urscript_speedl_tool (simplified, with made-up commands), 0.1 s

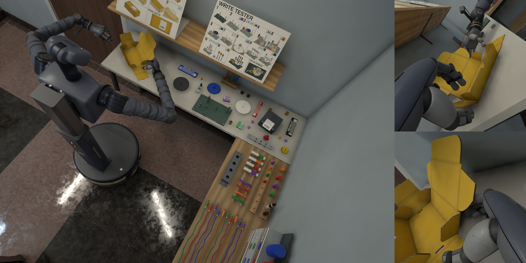R -192 1482 1195, -78 47 42, 48 1 88, 76, tips 15 1 124, 21 92 125, 4 92 126, -12 93 121, -28 94 107. L -466 1431 1329, 54 84 -1, -76 50 41, 42, tips 15 -18 124, 24 -75 125, 6 -75 125, -10 -40 66, -22 -39 60. Base. Camera 2324, 11 90 41, 99 -12 0

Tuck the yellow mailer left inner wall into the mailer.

right: speedl(in_tool([-0.013, -0.012, -0.011, -0.05, -0.03, 0.00]), a=5)
right: rq_move(49)
right: set_thumb([-0.001, -0.016, -0.006])
right: set_index([-0.008, 0.012, -0.002])
right: set_middle([0.000, 0.014, -0.005])
right: set_ring([0.000, 0.016, 0.000])
right: set_little([0.000, 0.010, -0.006])
left: speedl(in_tool([-0.007, -0.042, 0.030, -0.17, 0.08, 0.10]), a=5)
left: rq_move(144)
left: set_thumb([0.000, 0.000, 0.000])
left: set_index([0.000, 0.000, 0.000])
left: set_middle([0.000, 0.000, 0.000])
left: set_ring([0.000, 0.000, 0.000])
left: set_little([0.000, 0.000, 0.000])
set_base([0.000, 0.000, 0.00])
